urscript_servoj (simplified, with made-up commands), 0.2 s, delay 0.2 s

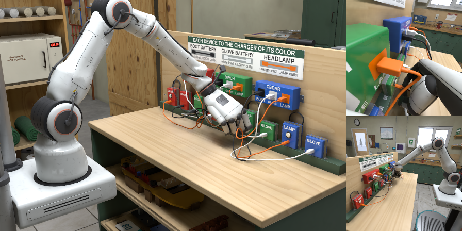R joints -5 30 100 -69 53 133, 736 -68 43, 45 5 -89, -5 -100 -8, 0, tips 24 54 154, 27 77 156, 9 61 101, -14 57 90, -30 56 81. Torso joints 517. Base. Camera -312 -1111 570, 55 78 -30, 81 -58 -2
servoj([-0.0936, 0.5257, 1.7438, -1.2035, 0.9242, 2.3153])
rq_move(255)
set_thumb([0.024, 0.054, 0.154])
set_index([0.027, 0.077, 0.156])
set_middle([0.009, 0.061, 0.101])
set_ring([-0.014, 0.057, 0.090])
set_little([-0.030, 0.056, 0.081])
set_torso([0.517])
set_base([0.000, 0.000, 0.0000])

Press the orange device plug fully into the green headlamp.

servoj([-0.0918, 0.5415, 1.7164, -1.1988, 0.9271, 2.3020])
rq_move(254)
set_thumb([0.027, 0.068, 0.147])
set_index([0.028, 0.063, 0.149])
set_middle([0.009, 0.061, 0.094])
set_ring([-0.014, 0.058, 0.084])
set_little([-0.030, 0.058, 0.076])
